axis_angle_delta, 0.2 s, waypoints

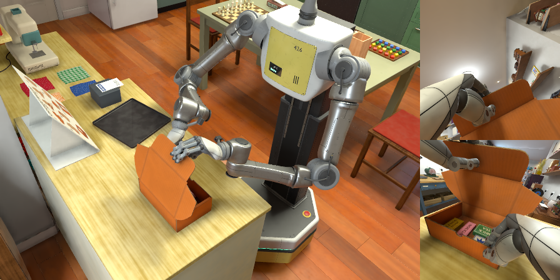R 628 -70 66, 6 40 -91, 100 1 7, 0, tips 17 43 134, 25 57 136, 7 57 134, -12 47 60. L 701 22 234, 89 -32 -33, -34 4 -94, 1, tips 19 -51 130, 25 -70 136, 6 -67 136, -12 -70 133. Camera 1231 710 1096, -52 -53 -67, -74 68 4

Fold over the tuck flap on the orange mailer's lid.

right position: 0.0 0.0 0.0; rotation: -0.16 -0.38 0.91 0.1; gripper: 0.0; thumb: -0.1 1.9 -0.8; index: -0.4 -1.5 -0.7; middle: -0.1 -0.5 -0.3; ring: 0.0 0.0 0.0
left position: -0.8 0.0 0.6; rotation: 0.05 0.97 -0.24 2.2; gripper: 0.0; thumb: 0.1 -0.3 -0.1; index: -0.1 0.1 0.0; middle: 0.0 0.0 0.0; ring: 0.0 0.0 0.0
